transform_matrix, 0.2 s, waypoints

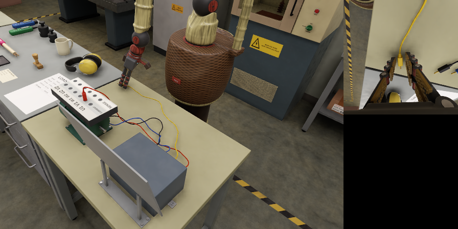R 407 -185 26, 16 -29 -94, 90 44 2, 26. Camera 1095 699 757, -60 -47 -65, -67 74 7
matrix: -0.406 0.900 0.158 0.407 0.852 0.436 -0.290 -0.185 -0.330 0.017 -0.944 0.026; gripper: 0.026

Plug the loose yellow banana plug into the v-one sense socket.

matrix: -0.407 0.900 0.153 0.405 0.851 0.435 -0.294 -0.185 -0.331 0.010 -0.944 0.022; gripper: 0.000
